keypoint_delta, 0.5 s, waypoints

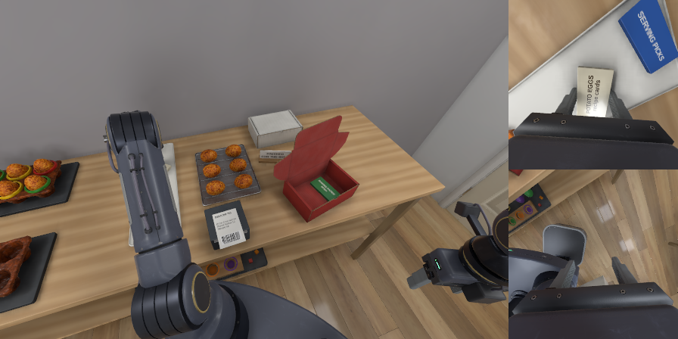R 360 466 107, 3 100 0, 99 -3 -10, 70. L -405 650 588, 0 100 0, 35 0 94, 58. Base. Camera 1527, 0 75 66, 100 0 0

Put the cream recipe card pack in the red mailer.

R500500500499499500499500500 L516390491498500495501500504
